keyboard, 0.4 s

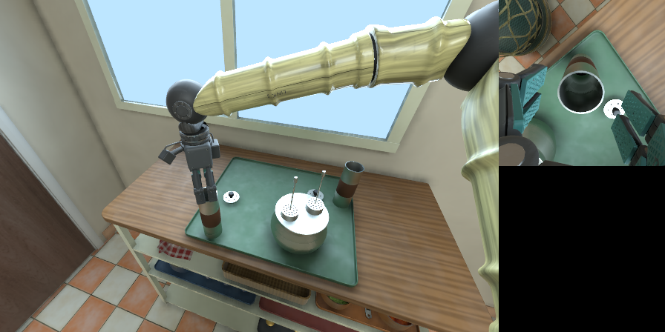R -120 397 416, 0 100 0, -28 0 96, 84. Base. Camera 603, 0 62 78, 100 0 0

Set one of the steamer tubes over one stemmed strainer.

> d2 f28
